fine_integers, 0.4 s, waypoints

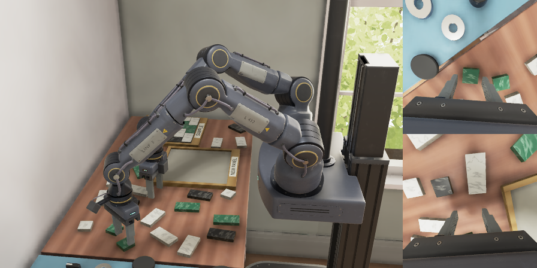R 515 123 41, 0 0 -100, -26 -97 0, 52. L 552 361 41, 0 0 -100, 76 -65 0, 52. Base. Camera 189 1340 864, 12 -89 -44, -99 -13 -2
51479,12275,4147,31145,-4102,3,5165,55157,36132,4102,28506,13174,74,5209,0,0,0

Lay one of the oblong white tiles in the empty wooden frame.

58271,8298,4093,31145,-4102,3,5165,55081,36031,4218,28508,13171,72,5209,4,-4,-1
